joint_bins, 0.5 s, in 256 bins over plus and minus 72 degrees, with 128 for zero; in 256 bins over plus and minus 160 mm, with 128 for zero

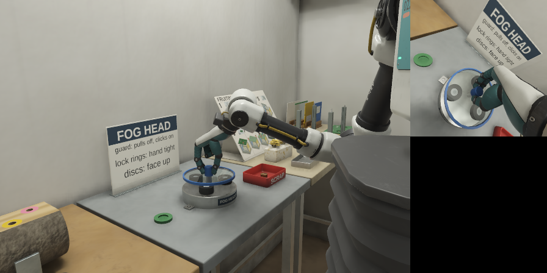R joints 3 24 114 10 -81 25, 447 -355 948, 0 0 -100, 96 -28 0, 17, tips 15 29 124, 24 60 125, 5 61 125, -10 43 56, -22 42 51. Torso joints 434. Camera 228 472 1234, 26 -94 -21, -97 -26 -3

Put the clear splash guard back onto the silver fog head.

129 130 130 130 125 128 98 125 97 135 131 149 131 128 148 132 128 128 130 128 127 129 128
